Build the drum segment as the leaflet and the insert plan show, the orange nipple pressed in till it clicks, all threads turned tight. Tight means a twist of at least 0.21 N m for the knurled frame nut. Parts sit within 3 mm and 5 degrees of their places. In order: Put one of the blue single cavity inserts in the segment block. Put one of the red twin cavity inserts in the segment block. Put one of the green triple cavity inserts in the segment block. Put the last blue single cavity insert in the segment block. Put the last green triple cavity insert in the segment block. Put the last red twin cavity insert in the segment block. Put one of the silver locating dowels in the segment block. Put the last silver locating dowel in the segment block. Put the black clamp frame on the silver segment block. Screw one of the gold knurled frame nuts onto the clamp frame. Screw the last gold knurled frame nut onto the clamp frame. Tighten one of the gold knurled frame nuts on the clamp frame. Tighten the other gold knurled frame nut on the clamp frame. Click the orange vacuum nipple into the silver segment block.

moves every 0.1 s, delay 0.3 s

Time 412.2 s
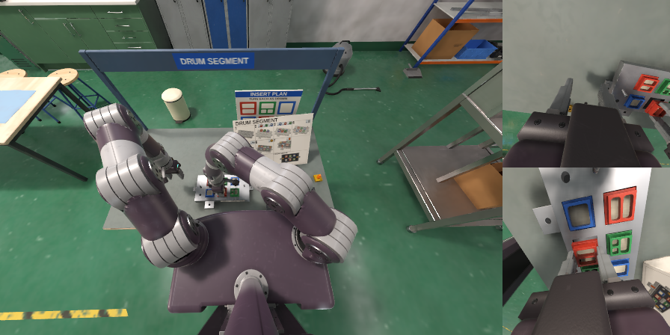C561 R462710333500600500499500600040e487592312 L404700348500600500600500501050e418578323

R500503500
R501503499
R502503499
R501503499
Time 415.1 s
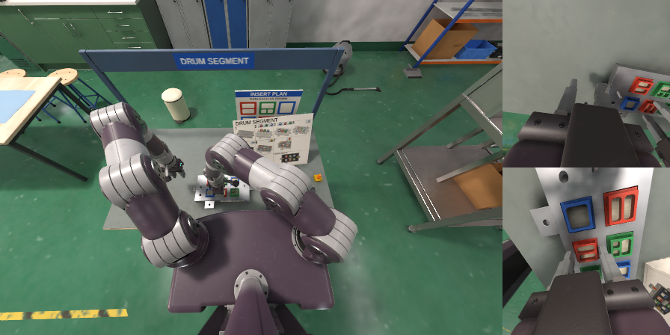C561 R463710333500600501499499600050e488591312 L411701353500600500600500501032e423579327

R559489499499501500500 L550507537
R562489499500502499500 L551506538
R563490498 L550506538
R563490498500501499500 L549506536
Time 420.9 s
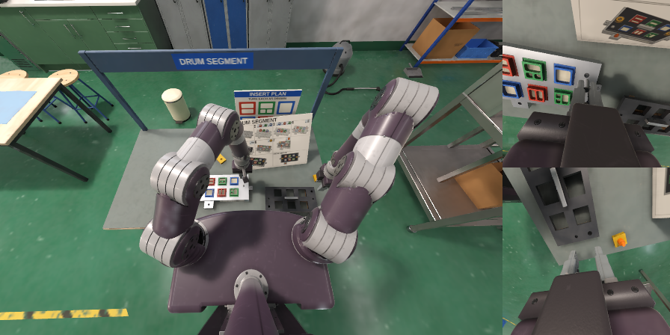C561 R582688330500600500508500600034e576562322 L490707350499600500600501501010e479584328

L499499498
hold
hold
hold
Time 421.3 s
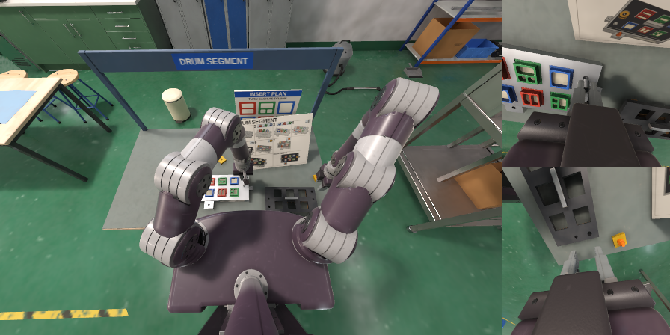C561 R582688330500600500508500600034e577562322 L490709349500600500600500501010e479586329

hold
L499500500
hold
L499499499
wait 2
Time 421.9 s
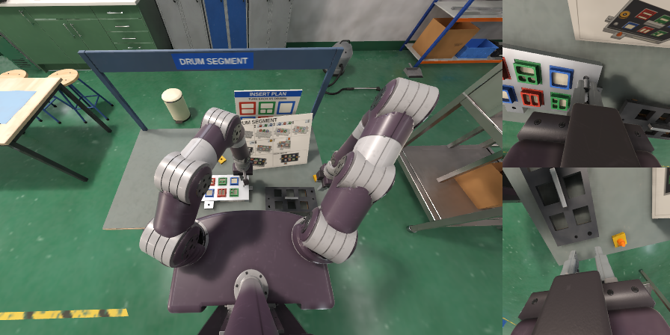C561 R582688330500600500508500600034e577562322 L490710350500600500600500501010e479586329

L499500500
L498500501
L498500502
L498501502
L499502501
L499502500
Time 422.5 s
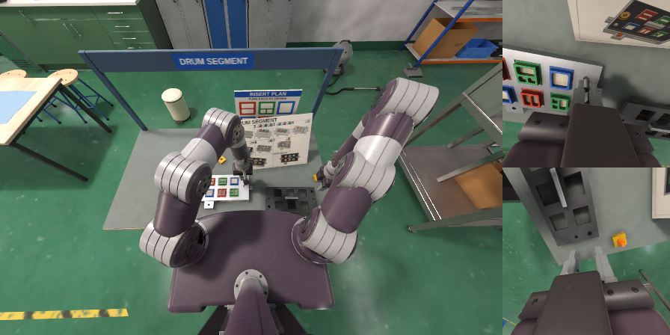C561 R582688330500600500508500600034e577562322 L489710350500600500600500501010e479586329

L499502499
L499503499
L499505499
L499506499
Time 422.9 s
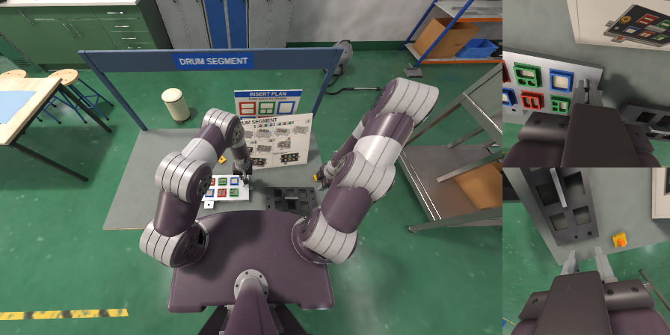C561 R582688330500600500508500600034e577562322 L489711351500600500600500501010e479587329

L499499499
hold
hold
hold
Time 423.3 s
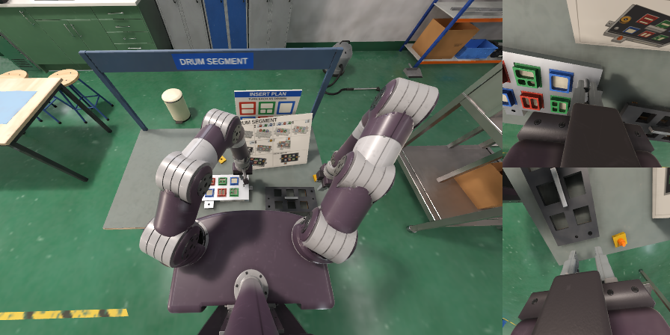C561 R582689330500600500508500600034e577563323 L489711351500600500600500501010e479588330

hold
hold
L499500499
L498501500
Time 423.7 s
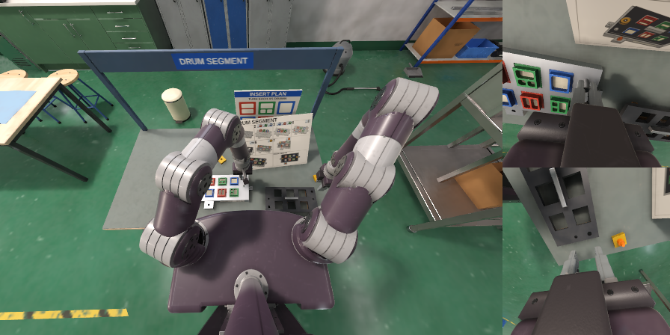C561 R582688330500600500508500600034e577562322 L489711351500600500600500501010e479587329

hold
L498502499
L498502498
L499501497
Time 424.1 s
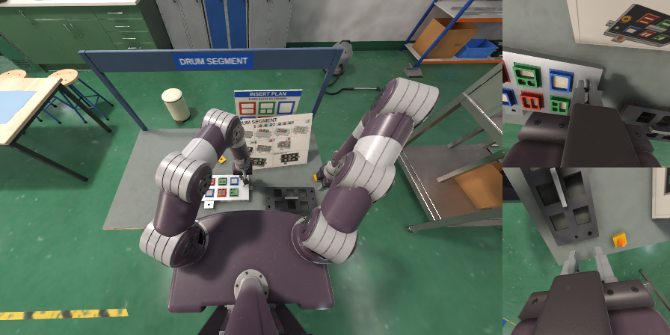C561 R582688330500600500508500600034e577562322 L489711351500600500600500501010e479588330

L500501497
L501502497
L501501498
L501500501
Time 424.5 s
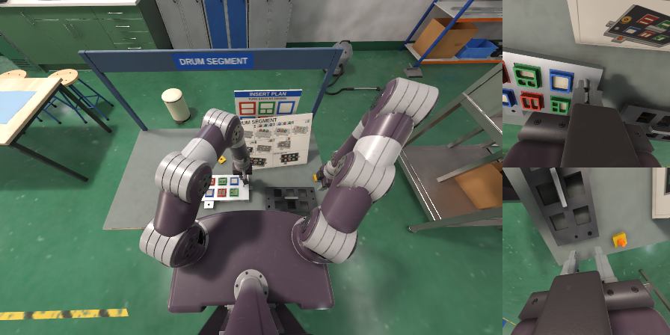C561 R582688330500600500508500600034e577562322 L489711351500600501600500501010e479587329

L500500502
L499500502
L498501503
L497500502
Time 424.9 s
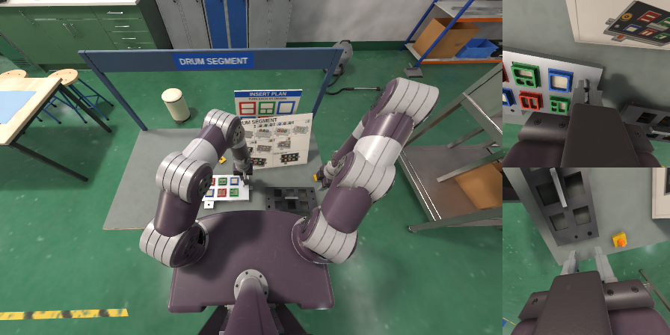C561 R582688330500600500508500600034e577562322 L490711351499600499600501501010e480588330

L496500501
L496500499
L497501497
L499501496
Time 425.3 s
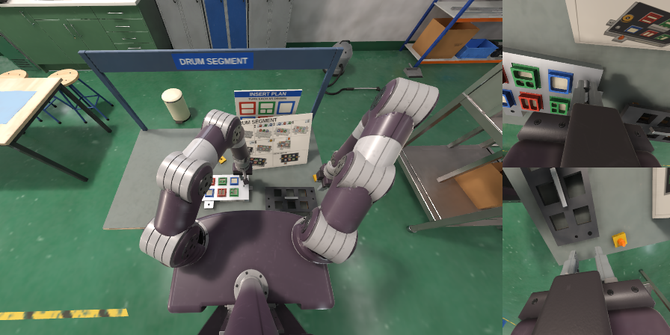C561 R582688330500600500508500600034e576562322 L489712351500600500600500501010e479589330

L500500497
L501500498
L501500499
L499501499
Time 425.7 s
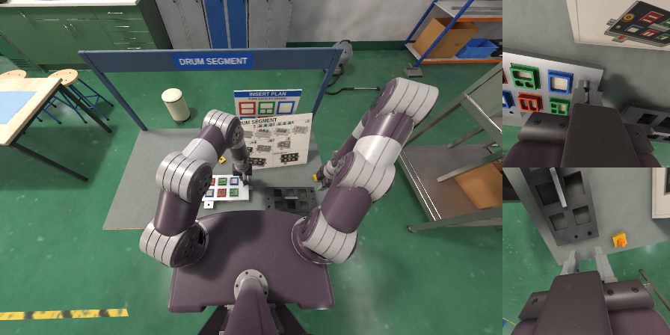C561 R582688330500600500508500600034e576562322 L489712350500600501600500501010e479589329

L498501500
L498500500
hold
hold
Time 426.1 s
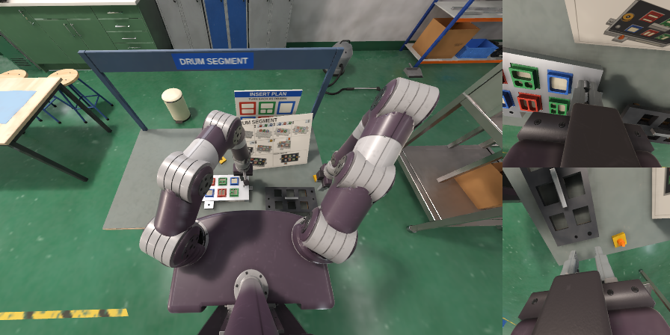C561 R582688330500600500508500600034e577562322 L490713351500600500600500501010e479589330

hold
L499501499
L499503499
L499504500
L499503500
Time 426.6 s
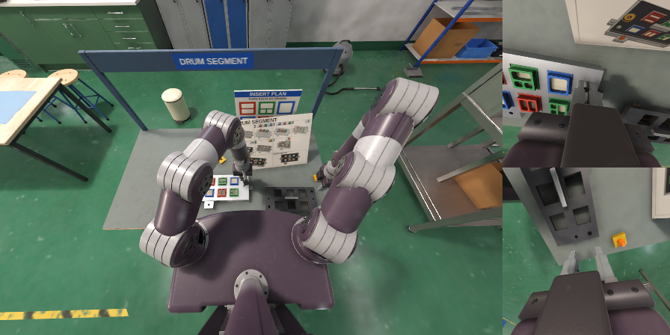C561 R582688330500600500508500600034e577562322 L489713351500600500600500501010e479590330

L499502500
L499502500
hold
hold
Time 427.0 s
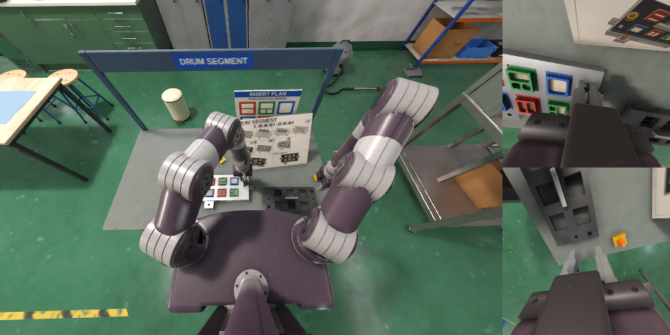C561 R582688330500600500508500600034e576562322 L489715351500600500600500501010e479591331

L499499500
hold
hold
hold
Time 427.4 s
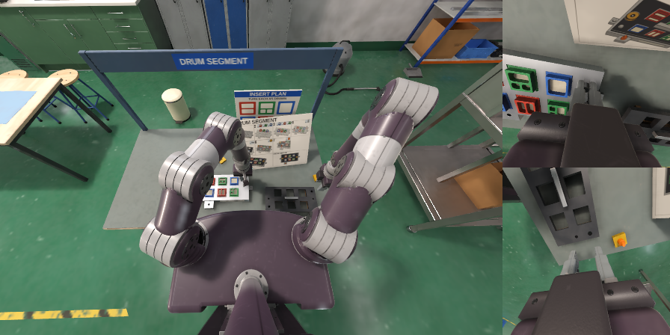C561 R582688330500600500508500600034e577563323 L489715351500600500600500501010e479591331

hold
hold
L499500500500500500512
hold
hold
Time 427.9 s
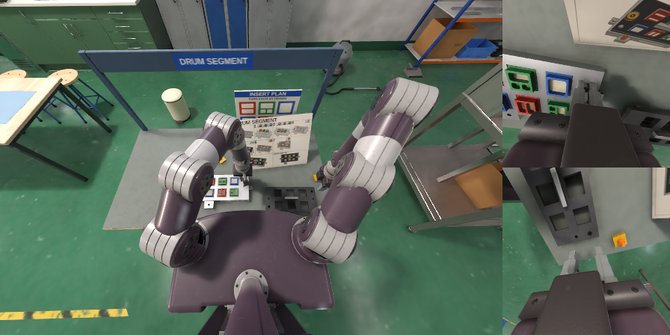C561 R582688330500600500508500600034e577562322 L489715351500600500600500501010e479591331

hold
L499494498
L499487498
L498477500
